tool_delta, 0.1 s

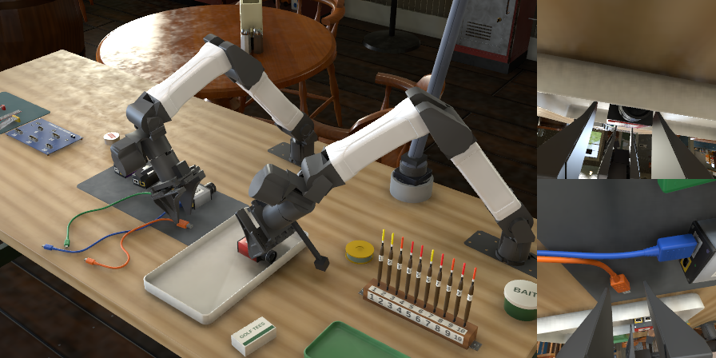R -216 901 1300, 44 85 -30, 58 -2 81, 38. L -28 900 1171, -54 70 46, -66 0 -75, 62. Camera 927, -1 53 85, 100 2 0

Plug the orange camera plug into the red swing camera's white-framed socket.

R505498507501501499500 L505499505501500500500
